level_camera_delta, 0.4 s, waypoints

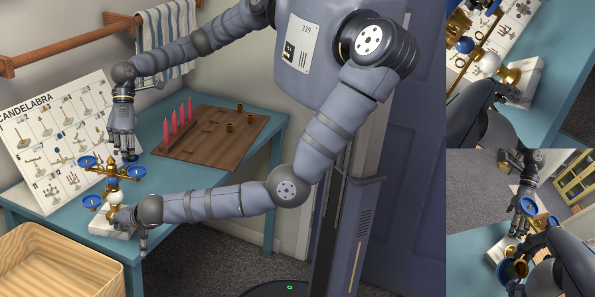R -248 700 1207, -1 100 1, 7 1 -100, 32, tips 15 23 124, 24 70 125, 6 70 125, -10 40 65, -22 39 58. L -213 846 1001, -17 98 8, 51 16 -84, 96, tips 15 12 123, 21 -106 124, 4 -106 125, -13 -107 122, -28 -104 102. Base. Camera 882, 1 49 87, 100 -3 0

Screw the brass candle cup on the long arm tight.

R500499499500397499499t500500500i500500500m500499500r500500501l500500501 L500500500500500500499t500500500i500501500m500500501 B500500500
